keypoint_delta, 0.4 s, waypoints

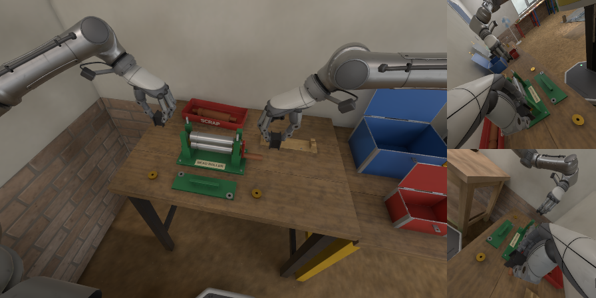R 148 387 401, 0 100 -1, -99 0 17, 24, tips 15 30 134, 26 70 135, 7 70 135, -11 47 60. L -201 384 486, 0 100 0, -98 0 20, 24, tips 15 -30 134, 25 -70 136, 7 -70 135, -11 -70 132. Base. Head 9 47. Camera 579, 0 74 67, 100 0 0

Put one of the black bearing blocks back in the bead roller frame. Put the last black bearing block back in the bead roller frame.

R427475547487500501514500497t502519494i499490497m500490496r500499500 L567486507513501498486501504t502481494i499512496m500504498r500502499 B500500500
